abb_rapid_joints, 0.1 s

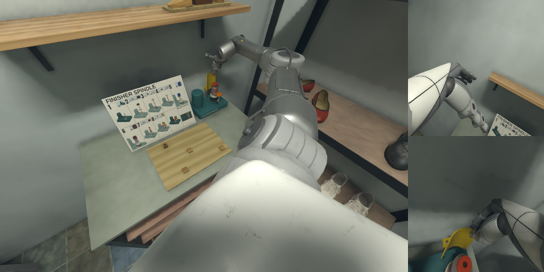R joints 25 84 -25 52 -112 43 -140, 599 -828 219, 21 -3 -98, 54 -83 15, 0, tips 17 44 134, 25 58 135, 6 56 135, -11 47 60. L joints 58 50 1 141 -128 96 -72, 505 106 562, 48 -77 -43, -88 -42 -23, 104, tips 9 10 133, 25 -112 135, 6 -113 135, -11 -113 131. Torso joints 822. Base. Head -53 50. Camera 102 -64 675, 38 -51 -77, -80 -60 0
T_ROB_R: MoveAbsJ [25.5,83.8,-25.3,51.8,-111.8,43.4,-140.3], vmax, fine, tool0;
T_ROB_R: g_MoveTo 0.0;
T_ROB_R: Set_thumb [17.5,43.9,133.7];
T_ROB_R: Set_index [25.2,58.0,135.3];
T_ROB_R: Set_middle [6.4,56.3,135.4];
T_ROB_R: Set_ring [-10.7,47.1,60.2];
T_ROB_L: MoveAbsJ [57.8,50.1,0.5,140.8,-127.8,96.0,-72.4], vmax, fine, tool0;
T_ROB_L: g_MoveTo 103.7;
T_ROB_L: Set_thumb [8.8,9.9,133.1];
T_ROB_L: Set_index [24.9,-112.5,134.9];
T_ROB_L: Set_middle [6.5,-112.5,135.3];
T_ROB_L: Set_ring [-11.4,-113.3,131.3];
Set_torso [821.9];
Set_base [0.0,0.0,0.0];
Set_head [-52.8,50.4];

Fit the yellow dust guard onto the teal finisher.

T_ROB_R: MoveAbsJ [27.1,82.0,-25.1,47.4,-107.7,47.2,-146.4], vmax, fine, tool0;
T_ROB_R: Set_thumb [13.5,53.9,129.7];
T_ROB_R: Set_index [24.2,53.0,133.3];
T_ROB_R: Set_middle [6.3,52.3,133.4];
T_ROB_R: Set_ring [-10.7,47.2,60.2];
T_ROB_L: MoveAbsJ [57.7,50.1,0.6,140.9,-127.8,96.0,-72.3], vmax, fine, tool0;
Set_base [0.0,-0.1,0.0];
